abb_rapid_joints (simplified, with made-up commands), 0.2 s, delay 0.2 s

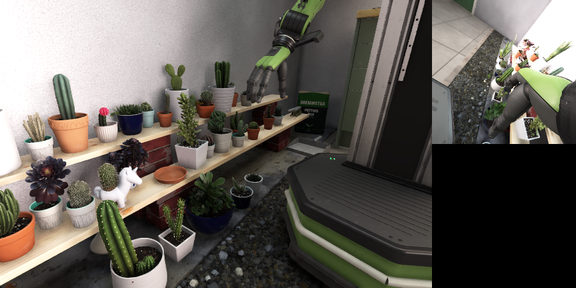R joints -54 33 118 -27 34, 190 -272 493, 0 0 -100, 100 0 0, 96, tips 15 -12 123, 21 106 124, 4 106 125, -13 107 122. Torso joints 491. Camera 750 155 594, -60 -72 -34, -77 64 0
MoveAbsJ [-53.8,33.1,118.0,-27.0,33.6], v10, fine, tool0;
g_MoveTo 96.0;
Set_thumb [14.9,-12.0,123.1];
Set_index [21.1,105.6,124.3];
Set_middle [3.9,106.3,125.3];
Set_ring [-12.6,106.7,121.6];
Set_torso [490.9];

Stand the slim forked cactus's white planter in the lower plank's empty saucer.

MoveAbsJ [-51.7,31.3,117.3,-28.0,28.6], v60, fine, tool0;
g_MoveTo 90.9;
Set_thumb [14.9,-2.7,126.2];
Set_index [21.1,100.1,126.4];
Set_middle [3.9,102.1,126.3];
Set_ring [-12.6,105.7,121.6];
